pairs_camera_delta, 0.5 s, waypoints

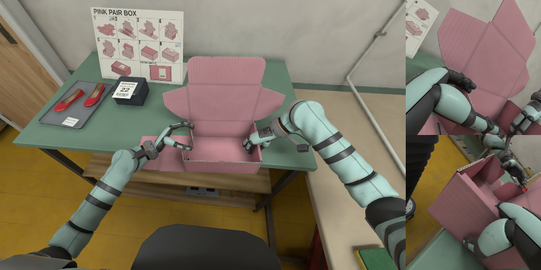R 178 55 611, 2 59 81, -100 -2 4, 3, tips 14 34 102, 18 50 104, 4 51 103. L -42 6 569, 99 10 5, -7 89 -44, 66, tips 16 1 106, 18 -77 106, 5 -78 105. Base. Head 6 50. Camera 1407, -1 -58 -81

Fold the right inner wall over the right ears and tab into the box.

R: position x=+6 y=-1 z=-2 rotation rx=+0.7 ry=-10.4 rz=+7.5 grip=-3 thumb thumb_x=+4 thumb_y=+32 thumb_z=-20 index index_x=-2 index_y=-23 index_z=-12 middle middle_x=+0 middle_y=-11 middle_z=-5 | L: position x=+0 y=+1 z=+2 rotation rx=+0.0 ry=-0.1 rz=-0.1 grip=+1 thumb thumb_x=-3 thumb_y=+2 thumb_z=-1 index index_x=+0 index_y=+0 index_z=+0 middle middle_x=-1 middle_y=+0 middle_z=+0 | base forward=+0 left=+0 turn_left=+0.0
